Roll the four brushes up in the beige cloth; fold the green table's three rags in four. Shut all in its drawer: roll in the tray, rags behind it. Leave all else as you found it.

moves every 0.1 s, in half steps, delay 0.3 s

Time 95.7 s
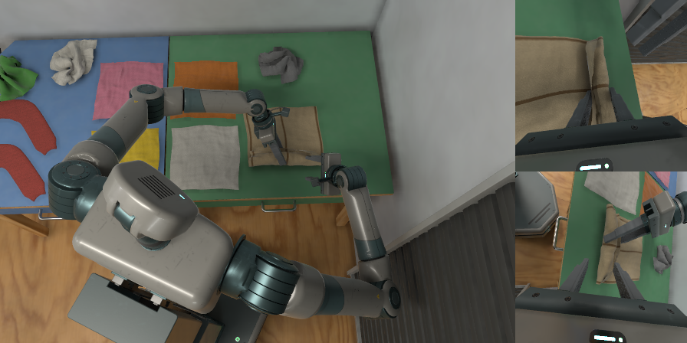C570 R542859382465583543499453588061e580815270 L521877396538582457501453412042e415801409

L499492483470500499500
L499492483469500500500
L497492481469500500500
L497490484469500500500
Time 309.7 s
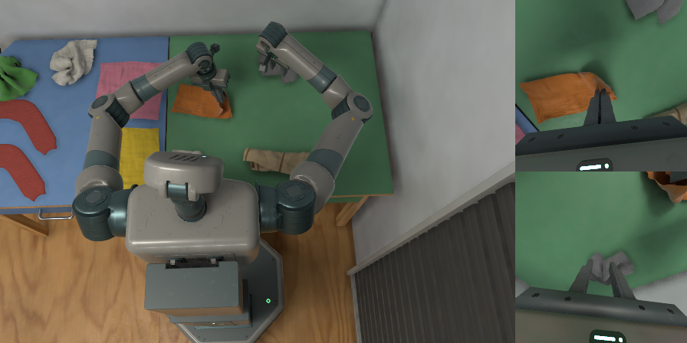C570 R517855476512598517418500558040e570808408 L462869453525597494594475479002e377818409

L460474506493500471500
L460474506493500471500
L460478506493500473500
L470484505496500480500
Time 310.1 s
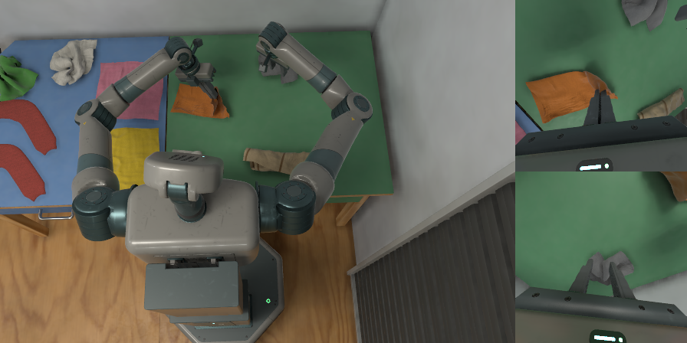C570 R517855476512598517418500558040e570808408 L457865455538592492590461480002e367820405

hold
hold
hold
hold
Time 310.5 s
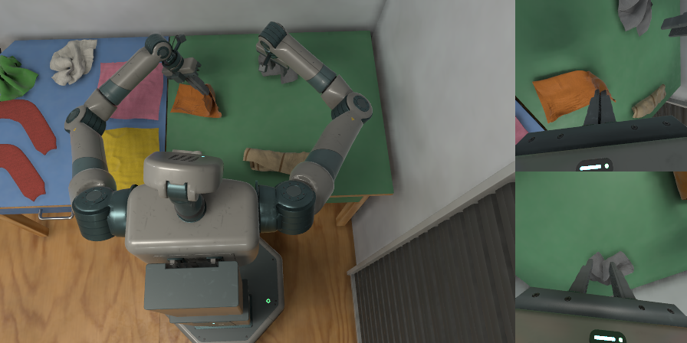C570 R517855476512598517418500558040e570808408 L451862456551585489583448481002e361821401

hold
hold
L502500498
hold
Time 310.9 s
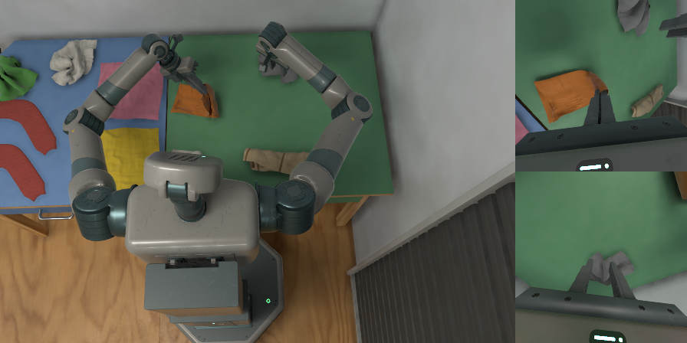C570 R517855476512598517418500558040e570808408 L451861456551585489583447481002e360821401

hold
hold
hold
hold
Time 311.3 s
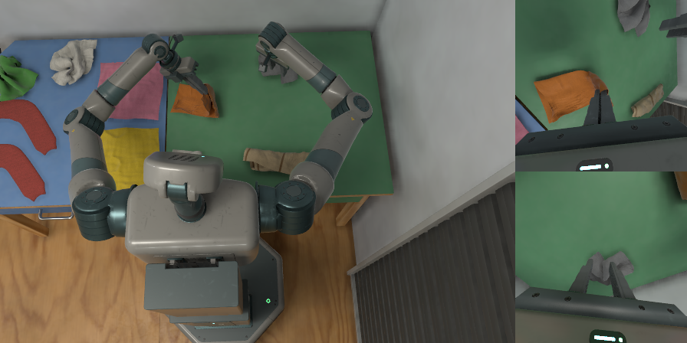C570 R517855476512598517418500558040e570808408 L451862456551585489583447481002e361821401

L484502500497500490500
L466506501496500480500
L452510505493500473500
L450512505495500472500
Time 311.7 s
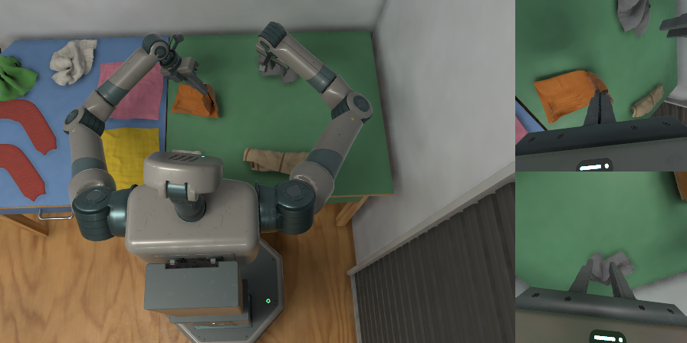C570 R517855476512598517418500558040e570808408 L450862456553584488582445482002e360822401

L452514505495500474500
L456516504496500476500
L458518506496500478500
L462520504496500482500
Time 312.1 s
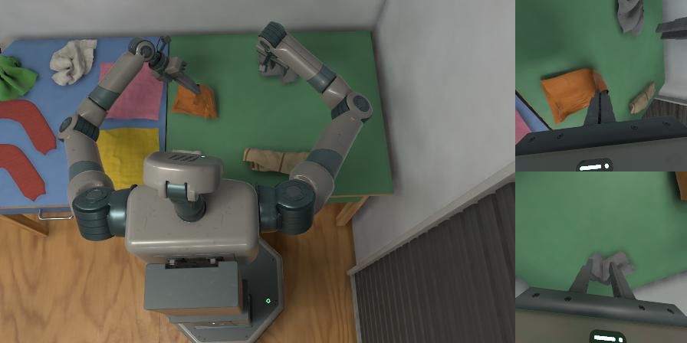C570 R517855476512598517418500558040e570808408 L442864457566574485572433483002e355826395

L464522504496500484500
L466524503497500486500
L466526503497500488500
L468528505497500490500
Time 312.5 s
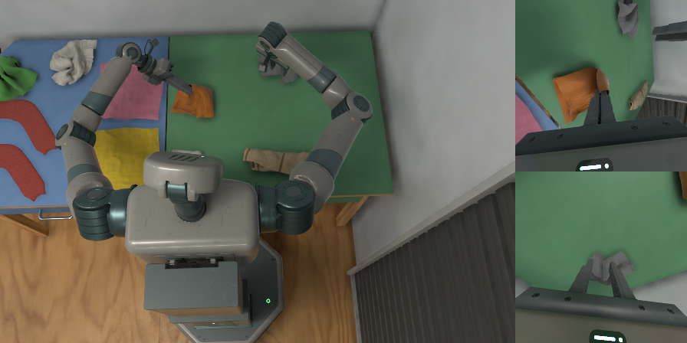C570 R517855476512598517418500558040e570808408 L436867458572567484565426485002e353829391

L470530505499500490500
L472532505499500492500
L474536503499500494500
L478534502500500496500
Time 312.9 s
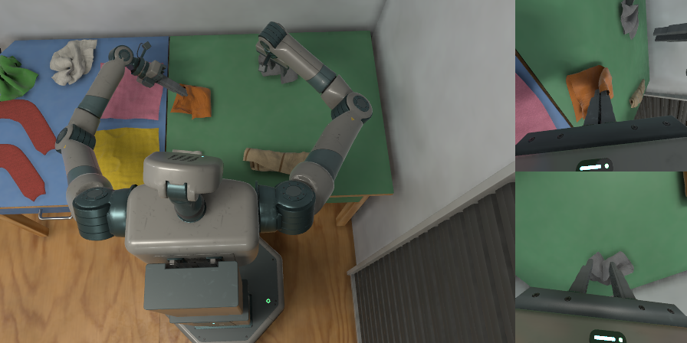C570 R517855476512598517418500558040e570808408 L430873459577561482560421486002e352831390

L486524499
L494512499500500498500
hold
hold
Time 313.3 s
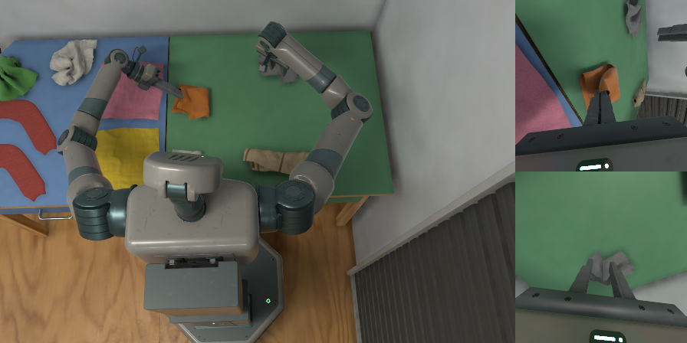C570 R517855476512598517418500558040e570808408 L427878460579559482558419487002e353832389

L500498498
hold
L502496498500500500510
L504494498500500500506
L506492497
L506492497
